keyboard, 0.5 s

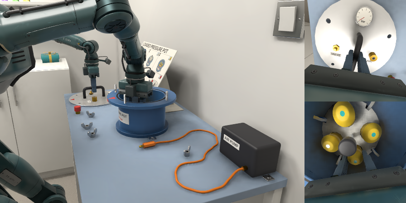R -58 336 849, -1 100 -1, 91 1 -41, 39. L -291 352 1226, 0 100 1, 35 1 -94, 14. Base. Camera 402, 0 32 95, 100 0 0

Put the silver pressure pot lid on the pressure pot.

R> f5 x5 L> x14
